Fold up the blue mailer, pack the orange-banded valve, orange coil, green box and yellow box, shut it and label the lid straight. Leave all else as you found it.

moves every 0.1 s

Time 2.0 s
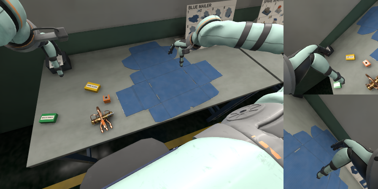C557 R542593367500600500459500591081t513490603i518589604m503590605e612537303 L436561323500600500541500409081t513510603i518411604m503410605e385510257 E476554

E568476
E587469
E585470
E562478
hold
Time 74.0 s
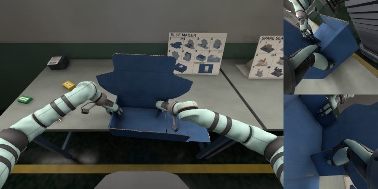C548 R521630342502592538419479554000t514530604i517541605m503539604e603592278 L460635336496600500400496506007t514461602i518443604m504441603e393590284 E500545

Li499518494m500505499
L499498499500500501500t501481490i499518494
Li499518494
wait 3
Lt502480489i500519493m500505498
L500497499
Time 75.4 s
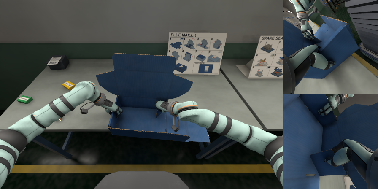C548 R520630342501592538419479554000t514530604i517541605m503539604e603592278 L459634336499600500400499506004t513460602i518444604m503442603e392590283 E500545

L497503499499500485500t500488495i500514496
L497504499500500486500t499489495i499512496m500502499e502516487
L498506500500500490500t499490495
L498509500t499491496
L498512500i500510497m500501500
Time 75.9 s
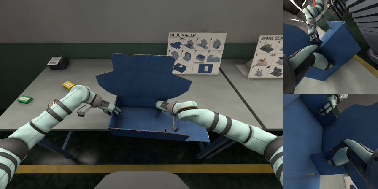C548 R520630343501592538419479554000t513530604i517541605m503540605e603593279 L459635337516599500401516505005t512462603i518446604m504443603e392596279 E500545

L497515500t503485493i499509498m500499501
L497516500
Li499508498
L497515499499501499500t502486493
hold
hold
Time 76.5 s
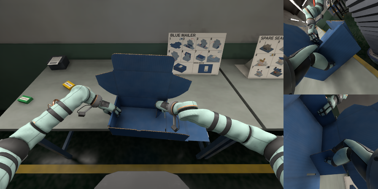C548 R520630343501592538419479554000t513530604i517541605m503540605e603593279 L459636337516599500401516505006t512462603i517446604m504442604e392596280 E500545

R498500502t502517494m501494497
hold
hold
hold
R498500502 L497515500
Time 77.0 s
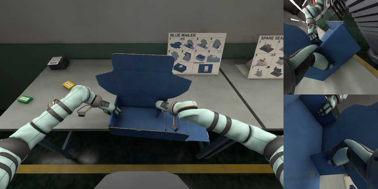C548 R520629343501592538419479554000t513530604i517541605m503540605e602593279 L459636337516599500401516505006t512462602i517446604m504442604e392596279 E500545

hold
hold
hold
Rt502512496i500490496m501496498 L497509499t502490496i500506498
Rt500504499i500497499m500499499 L497503499t500497499i500502500
R499500501t500499500i499500500m500501500 L497501500t500501500i500499500
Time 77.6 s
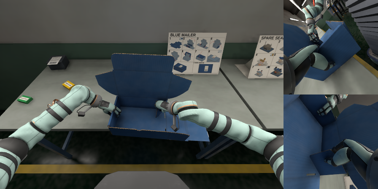C548 R520629343501592538419479554000t513529604i519542605m503540605e602592279 L458636336515599499401515505006t512463603i517445605m504442604e391595279 E500545

R499498500t500499500i498502500m500502500 L498499500t500501500i500499500m500498500
R500496499t500499500i499503500m500502500 L499497499t500502500i500498500m500497500
R500495498t500498500i500503500m500503500 L500493498t500502500i500498500m500496500
R500496498t500495499i500510500m500508500 L505482498501502504500t500509500i500493500m500493500
R501495498t500488499i500520499m500514500 L510470499501503508500t501522500i500487500m500488501
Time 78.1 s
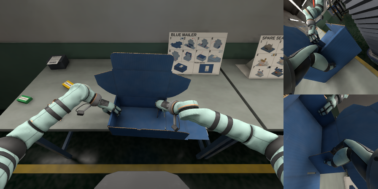C548 R521628342501592538419479554006t513526605i517543606m503544605e604592278 L460632335514599499401514507016t512468603i517441605m504438604e392593279 E500545

R503484496t500483499i500521499m500517500 L508460500500502506500t501532499i500483500m500483501
R506471492t500483500i500520499m500518500 L507456500500501503500t501527500i500486500m500485501
R512465484498498501500t500483500i501518500m500519500 L518465501500500502500t500513500i500493500m500492500
R517468475497496501500t500483500i501518500m500518500 L533479503500500503500t500502500i500499500m500499500
R524480468495494502500t500483499i501518500m500521500 L543492505500500504500t500498500m500503500
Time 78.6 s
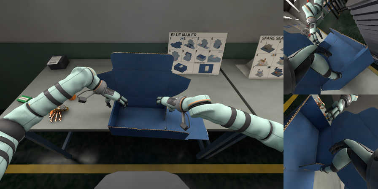C548 R526615335500593537417479552058t513502604i518574605m503571605e612582277 L469614337505600500401505509062t513497604i517425605m504421605e394583290 E500545

R528494462493491503500t500487499i500513500m500519500 L545504505500500505500t500499500m500504500
R530500460492490504500 L534521503501500504500
R530501460492491504500i500504499 L521536501m500502500
R528501459492490503500 L508544500
R527501458491490503500 L500546499
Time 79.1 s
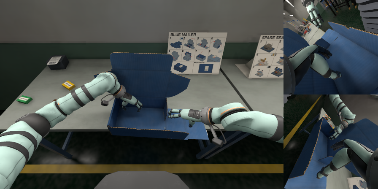C548 R540614314489597523410480540081t513489603i518586605m503590605e627561258 L484627339500600500400500509058t513496604i517425605m504425605e407589295 E500545

R527501459491490503500 L498544499e512524487
R528503462492491503500i500503499 L498537499e511520489
R526512468493492503500 L499526498e507513493
R521523475494494503500 L499516498e505508496
R513530487496496502500 L498509499t500499501
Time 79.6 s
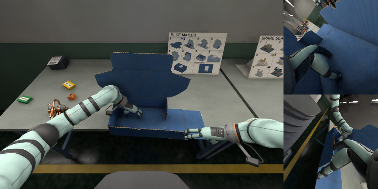C548 R554620295481598508406479528081t513489603i518588605m503590605e631543246 L484643339501600500400501509058t513496604i517426605m504426604e411597291 E500545

R505532501 L498509499500500501500m500499501
R503520517 Li501500501
R503504529 L497509500
R498497535 Li501499501
R492497537 Lt500498500m499498501
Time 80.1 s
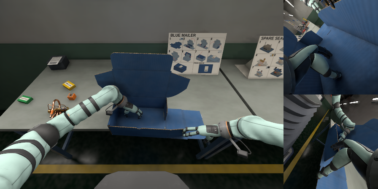C548 R556628305480598506406479527081t513489603i518588605m503589605e630556252 L484643340501600500400501509057t513497605i518426605m504427605e411597292 E500545

R484497535 Lt500498500m499498501
R477497532m500501500 Li501499500
R470497525 Lt501497500m499497501
R464498517
R462498507
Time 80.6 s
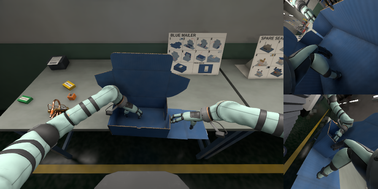C548 R543628320480598506406479527081t513489603i518588605m504589606e624565268 L484643340501600500400501509058t513496604i518426605m504427605e411597292 E500545

R462498498m499501499 Li501499500
R465499489i500503499 Lt500497501m499497502
R470500483i500504499
R477499481
R484499483i501503499 Lt500497500m499496501
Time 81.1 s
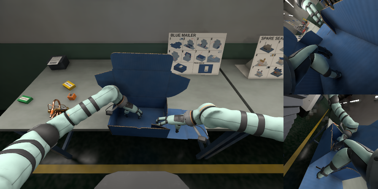C548 R526628314480598506406479527081t513489603i517588605m503590605e619571275 L484643340501600501400500509058t513496605i518426605m504427605e411597292 E500545

R491499490i501503499 Lt500496500
hold
Ri502502499 Lm498496502
R499499500
Lm498496502
hold
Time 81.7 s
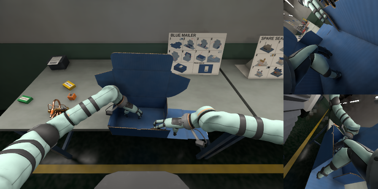C548 R523628312480598506406479527081t512489603i518589604m503590605e618572274 L484643340501600501400501509058t513496605i518425605m503426605e411597292 E500545

hold
R510499514500498500500 Li499501500
R521498527500497500500
R534496527i501503499 Lm499495502
R544497518i500502499
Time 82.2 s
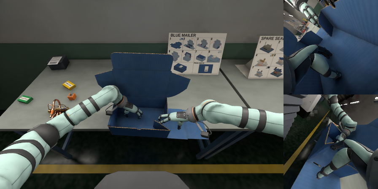C548 R532627320480598506405479525081t513489603i519588605m503590605e620566275 L484643340501600501400501509058t512496604i518425605m503426605e412597292 E500545

R548499502501503502500
R548500488502506505500i499500500
R547502478503509507500
R546504474504511509500
R545509475504511509500
